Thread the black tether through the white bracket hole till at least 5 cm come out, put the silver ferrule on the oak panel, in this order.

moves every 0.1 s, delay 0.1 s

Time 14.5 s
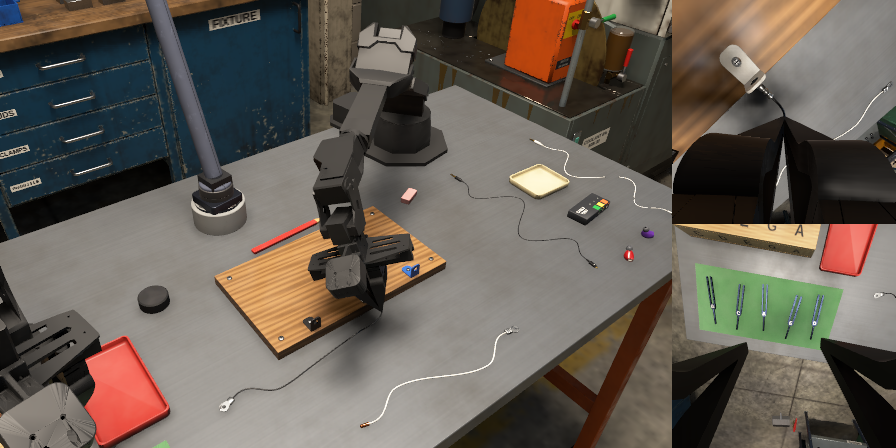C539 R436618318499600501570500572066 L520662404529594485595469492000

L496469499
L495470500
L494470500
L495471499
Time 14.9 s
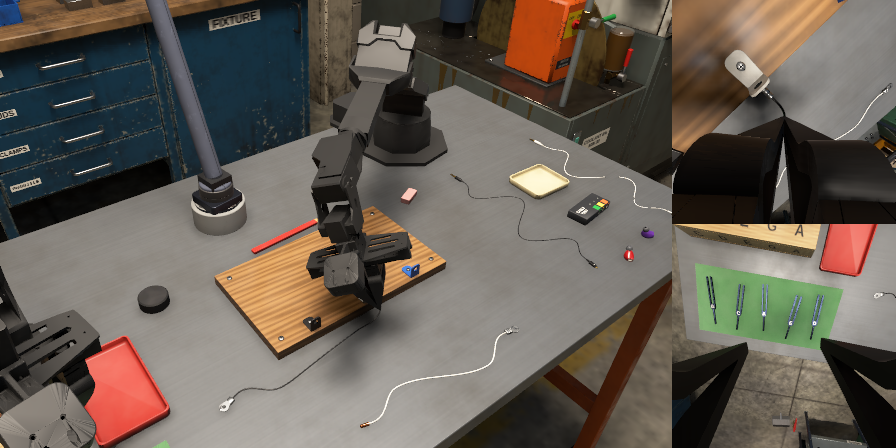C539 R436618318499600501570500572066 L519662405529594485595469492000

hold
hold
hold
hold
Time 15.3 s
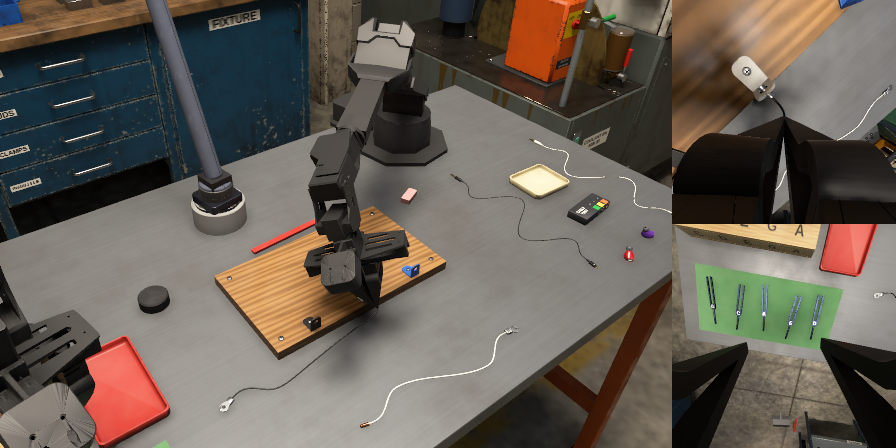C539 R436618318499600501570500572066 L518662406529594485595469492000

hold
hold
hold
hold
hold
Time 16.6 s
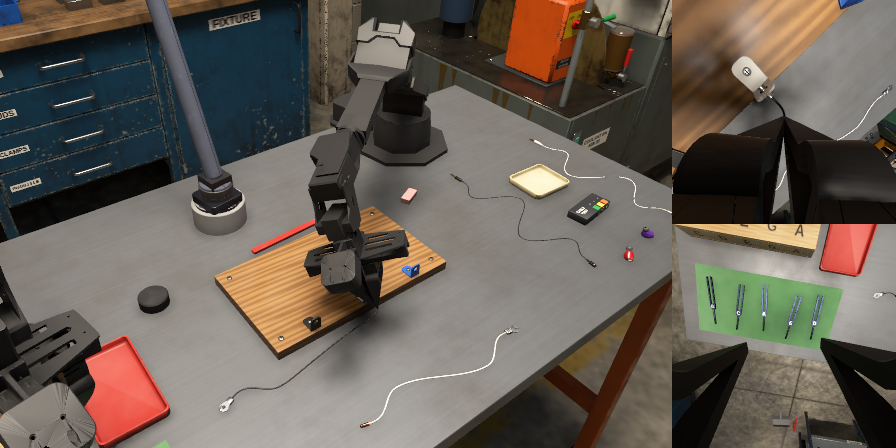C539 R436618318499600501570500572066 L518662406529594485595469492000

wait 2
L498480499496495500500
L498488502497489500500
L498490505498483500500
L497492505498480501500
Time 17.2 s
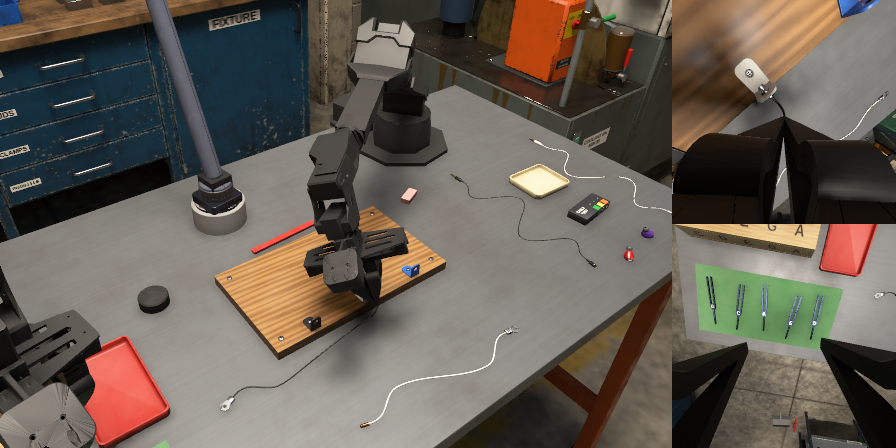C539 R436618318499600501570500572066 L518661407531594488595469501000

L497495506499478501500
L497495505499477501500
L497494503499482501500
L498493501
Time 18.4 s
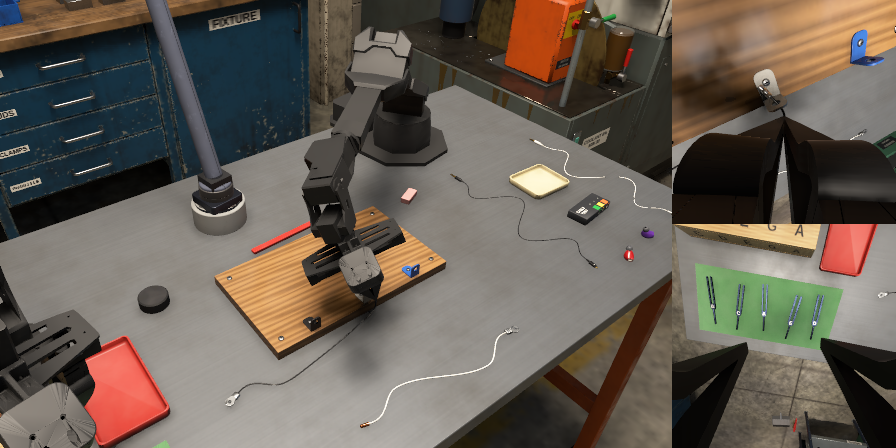C539 R436618318499600501570500572066 L518662410533595497592469526000

hold
hold
hold
L500483498494493504500
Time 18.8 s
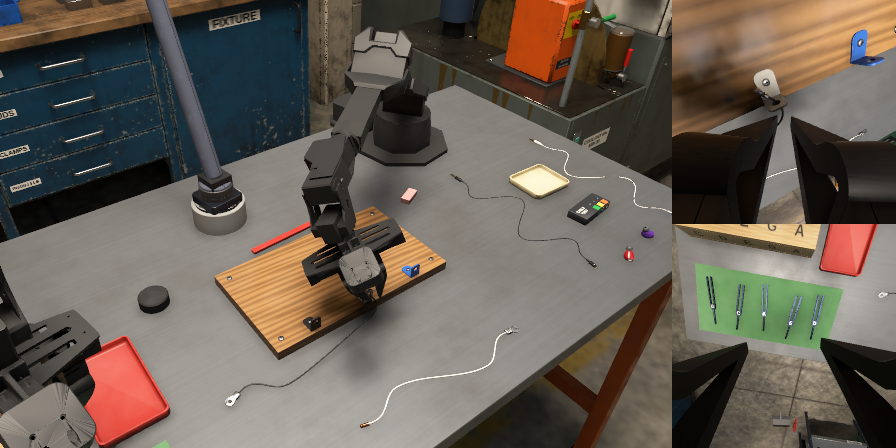C539 R436618318499600501570500572066 L518662410533595497592469526012

L501467499487482511500
L501457501481471518500
L499449502476464523500
L494453504475461525500
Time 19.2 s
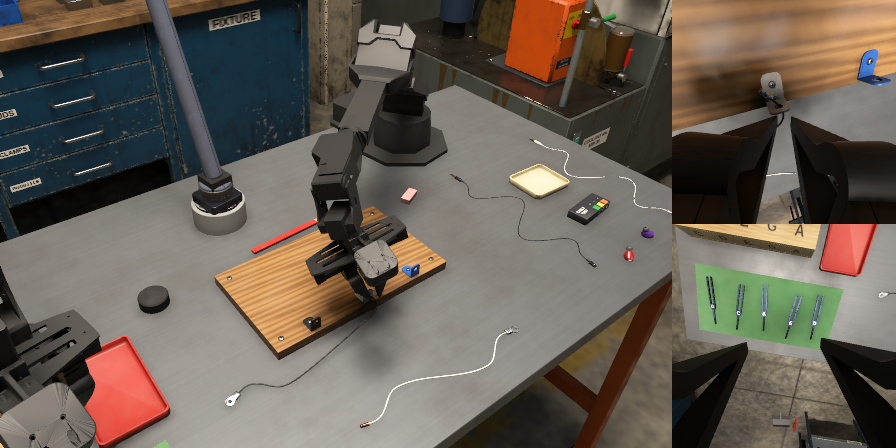C539 R436618318499600501570500572066 L518659411522597493585485551012

L491463506475460525500
L488470508476461525500
L486473509476461525500
L487473507479468521500
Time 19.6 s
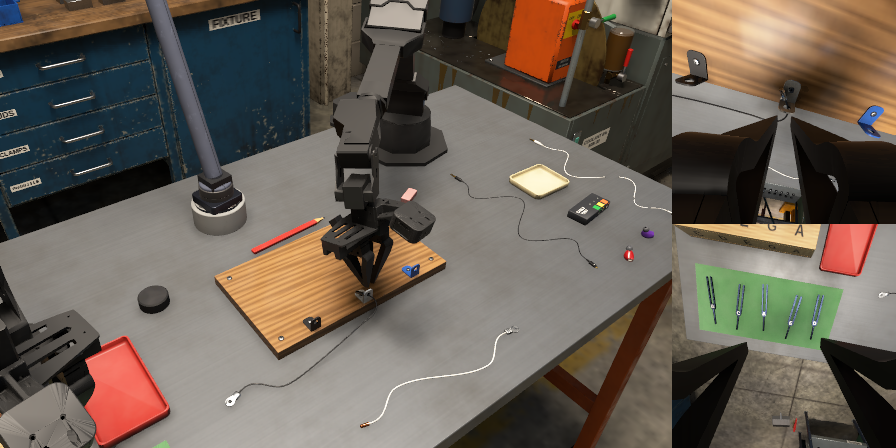C539 R436618318499600501570500572066 L514657414504597478555516582012

L491474504485479514500
hold
hold
hold
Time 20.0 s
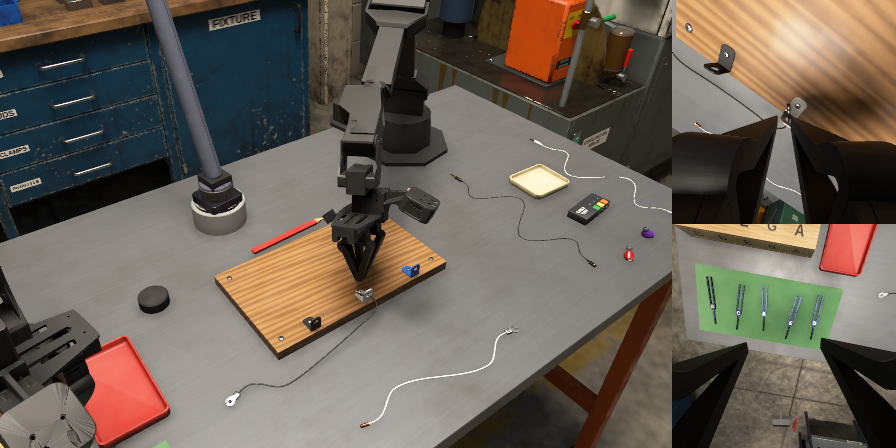C539 R436618318499600501570500572066 L513656416499595470537528589012

L498476497494500502500
hold
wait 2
L500492497495505504510
L501506498496509506500
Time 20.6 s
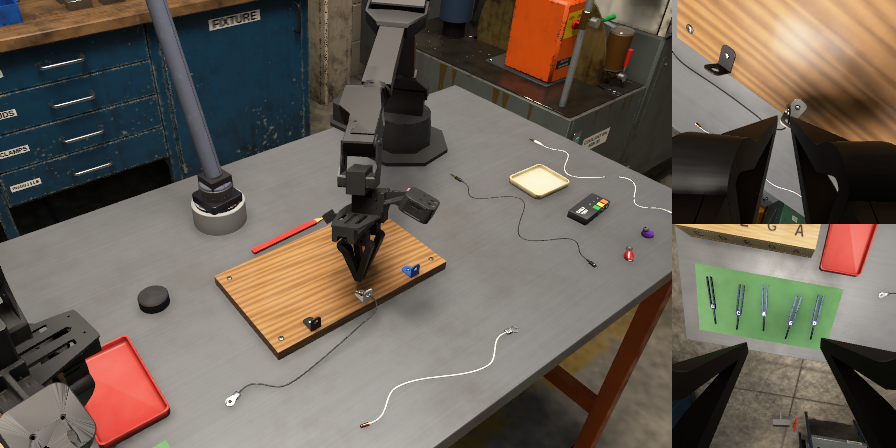C539 R436618318499600501570500572066 L512657416498595470537529588014

L502512497496510506500
L502512496496506505500
L501511496
L500510496
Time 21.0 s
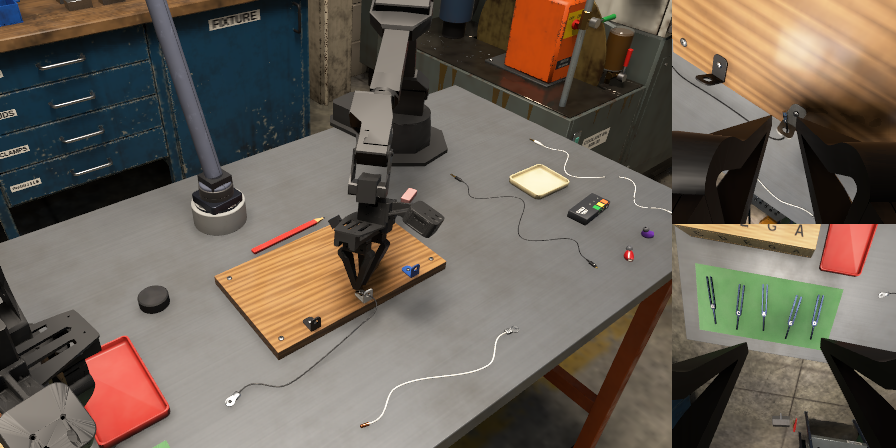C539 R436618318499600501570500572066 L512661415490594467543534584022

L500506497
hold
L501500498
hold
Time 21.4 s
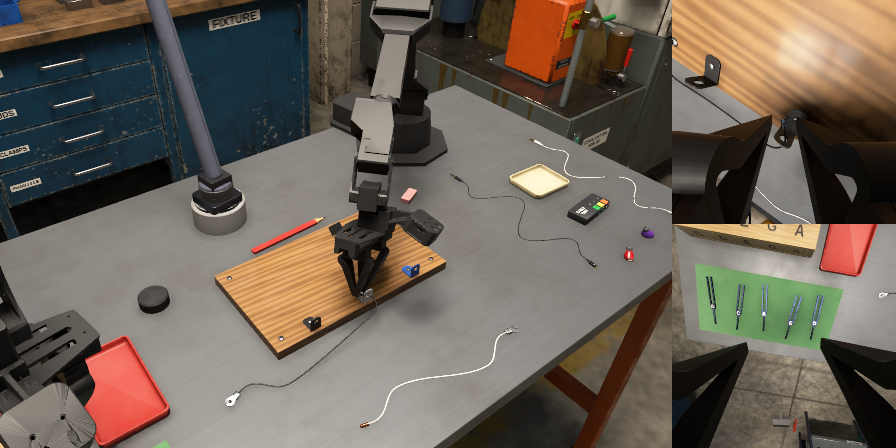C539 R436618318499600501570500572066 L512663415489594467543534584022

hold
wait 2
L500497498499500500478
hold
hold
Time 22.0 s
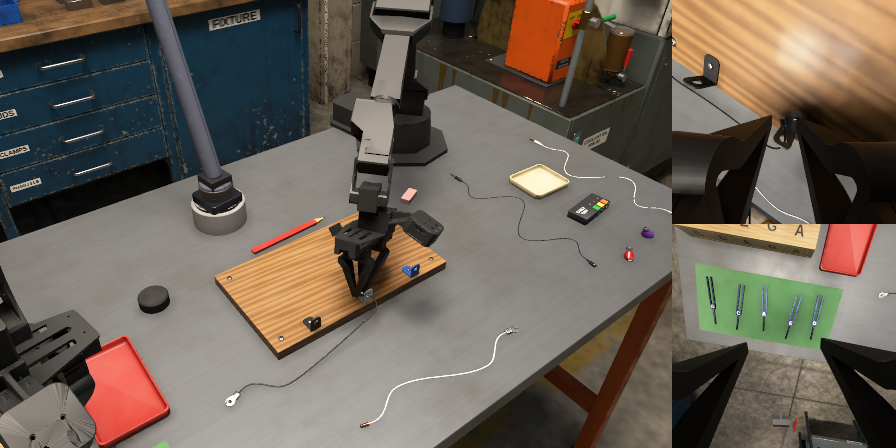C539 R436618318499600501570500572066 L512664415489594467543534584018

hold
hold
hold
L500491503499495500500
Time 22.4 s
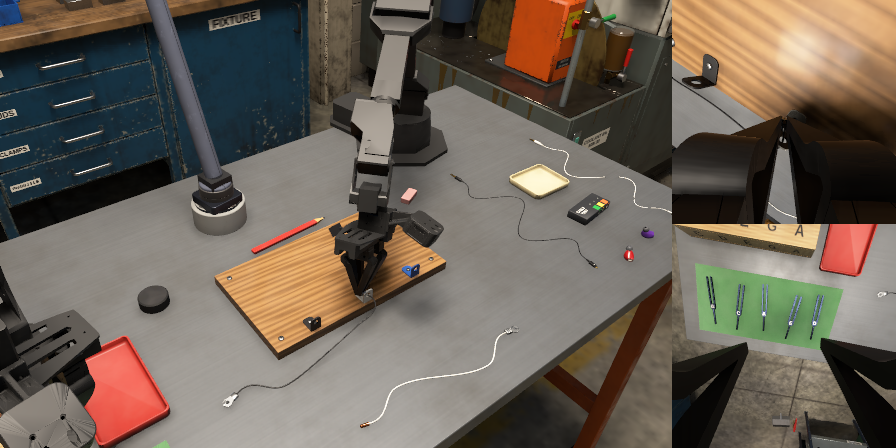C539 R436618318499600501570500572066 L512664415489594467543534584004

L498482513499487499500
L497478523500478498500
L496476530501473496500
L499477533502470496500
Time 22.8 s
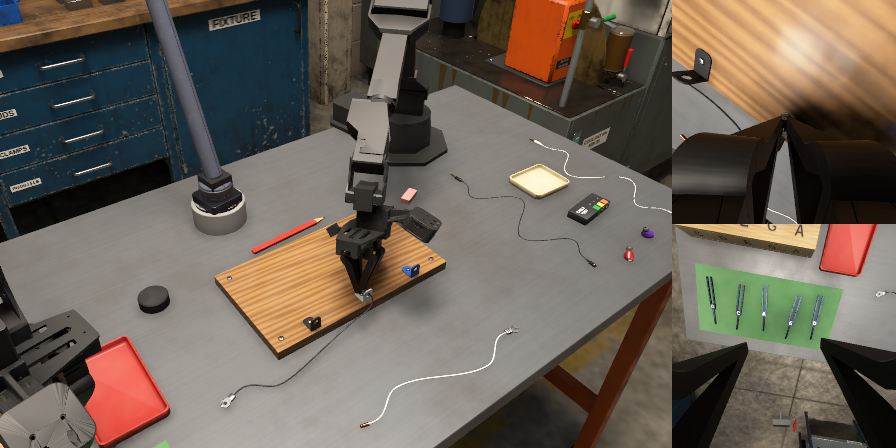C539 R436618318499600501570500572066 L512664419496595469530531590004

L504480534502468495500
L506482534503468496500
L506483532503469496500
L505484529502473496500
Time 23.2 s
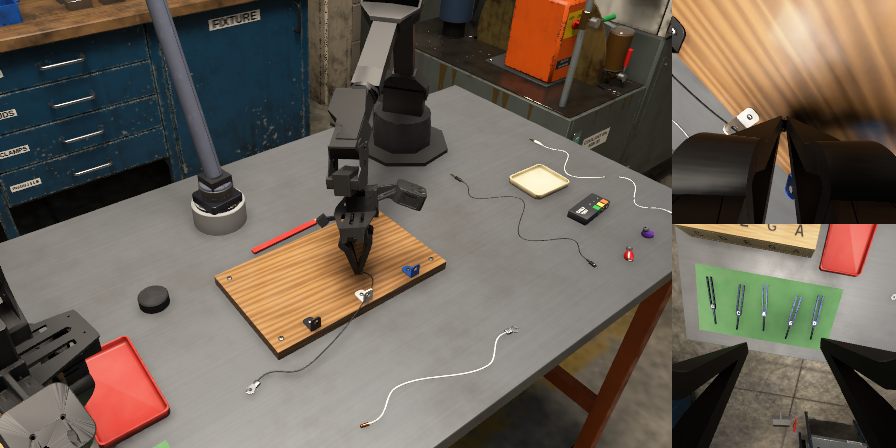C539 R436618318499600501570500572066 L513664430511597477497523597004

L503485525500480497500
L501485518499487498500
L499485510
hold
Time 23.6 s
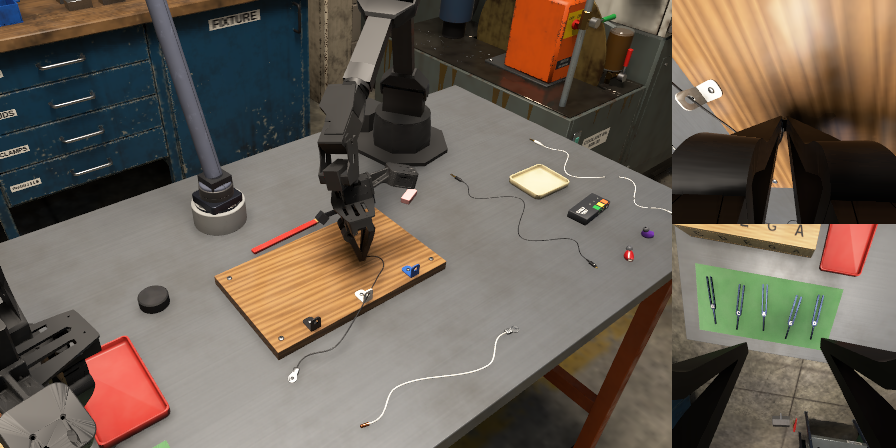C539 R436618318499600501570500572066 L514665438519597485476519595004

hold
L499482498
hold
L499487498
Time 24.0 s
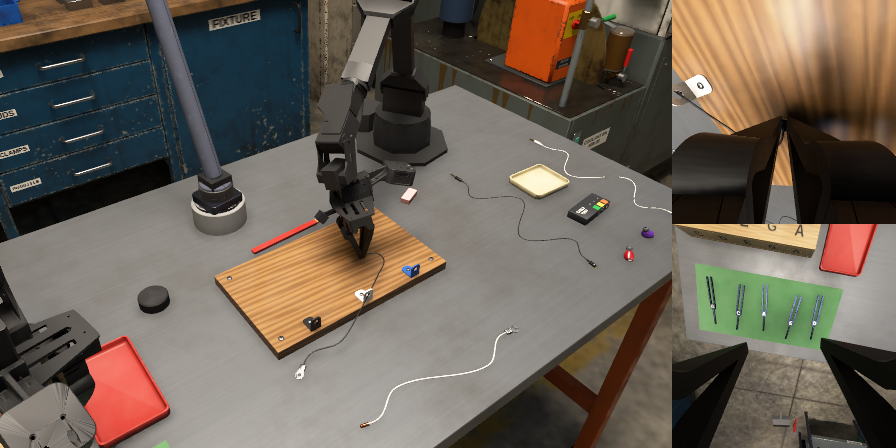C539 R436618318499600501570500572066 L514665439520597486476519595004

L498497499498500500500
L497502499
L497502498499501500500
hold
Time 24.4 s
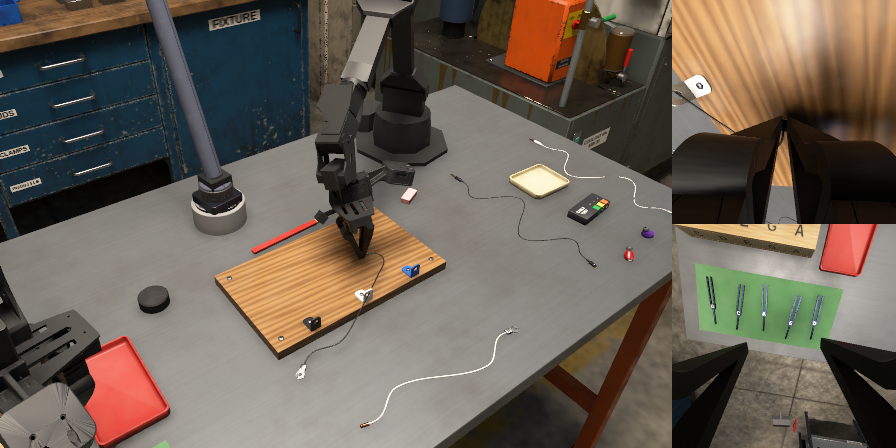C539 R436618318499600501570500572066 L514666439520597485475520595004

hold
hold
L499499499499501500518
hold
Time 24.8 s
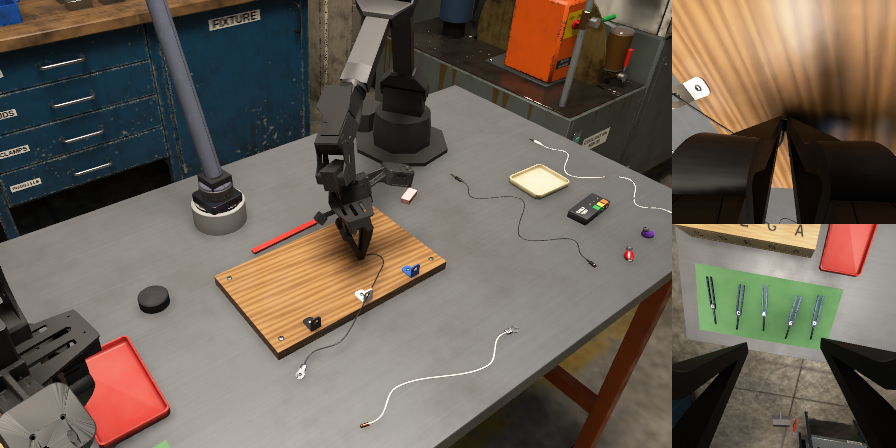C539 R436618318499600501570500572066 L514666439520597485476520595008

L498500500500500500500
L498501503
hold
hold
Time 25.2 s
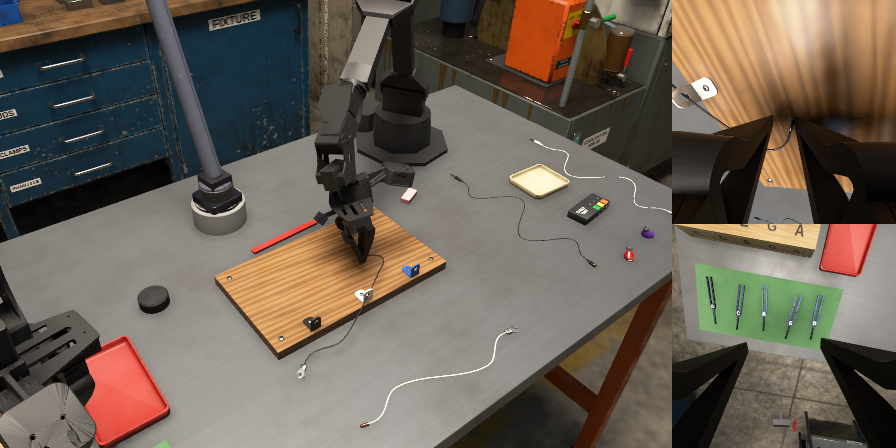C539 R436618318499600501570500572066 L514665438521596483476522595020

L498489502500500501500
L500466500498499502500
L505448502497499502500
L514435507
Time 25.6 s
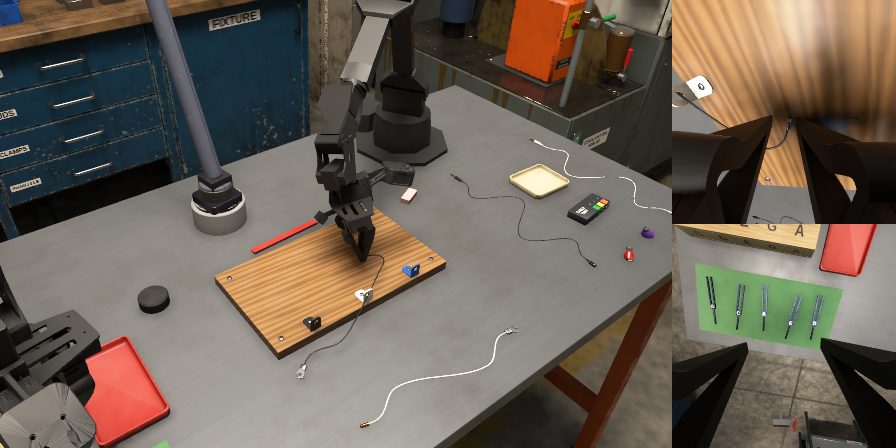C539 R436618318499600501570500572066 L515663440521597486476519595022

L522429511494500502500
L528431516495500502500
L526442517
L519457512
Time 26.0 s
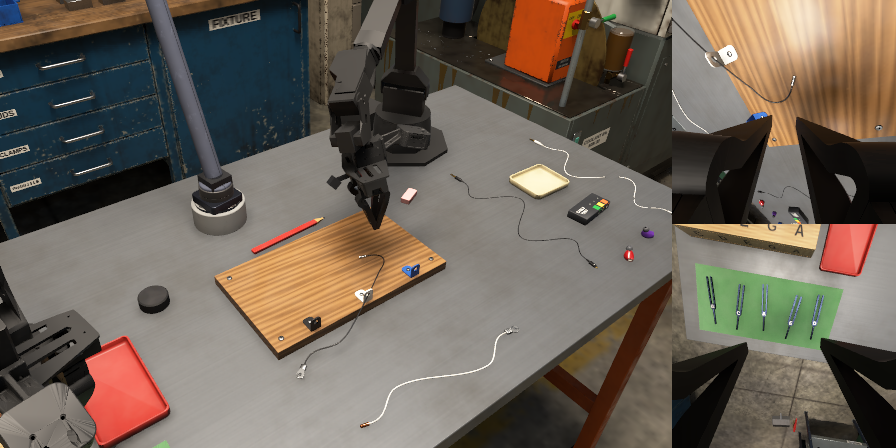C539 R436618318499600501570500572066 L521647443520597484476520595022

hold
hold
hold
hold
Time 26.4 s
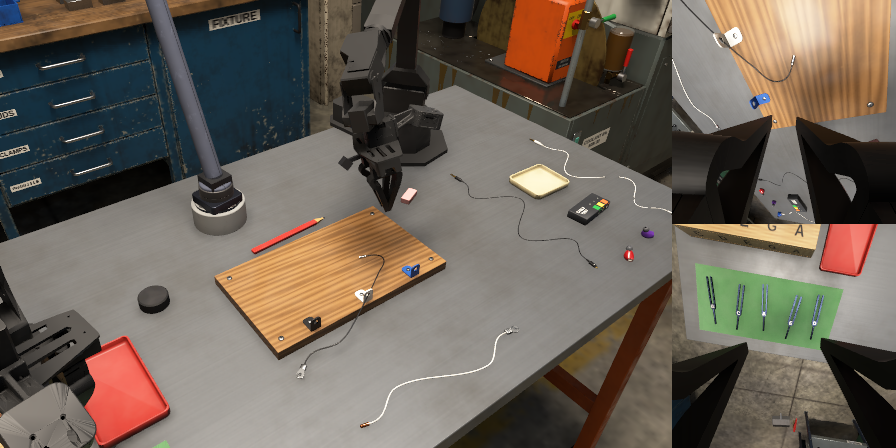C539 R436618318499600501570500572066 L524643445520597485476520595022

hold
hold
hold
hold
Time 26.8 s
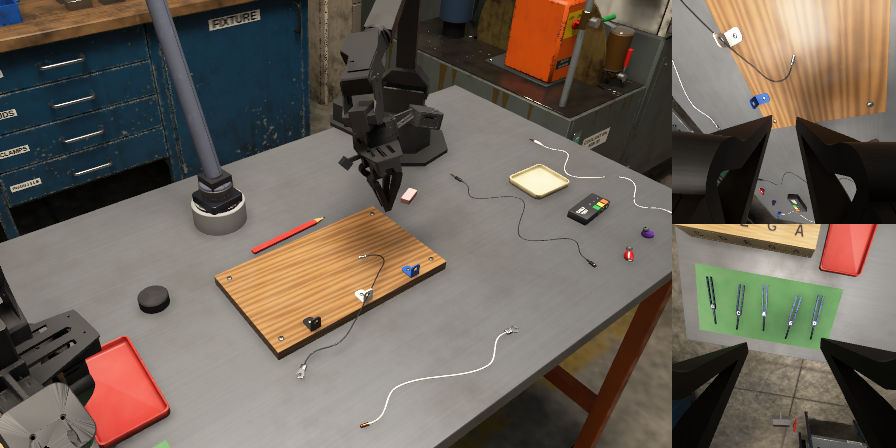C539 R436618318499600501570500572066 L524643445520597485476520595022

hold
hold
hold
hold
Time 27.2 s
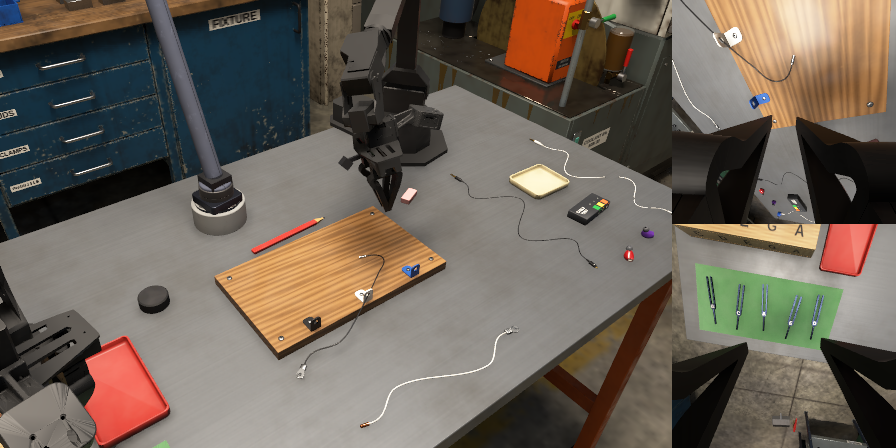C539 R436618318499600501570500572066 L524643445520597485476520595022

done
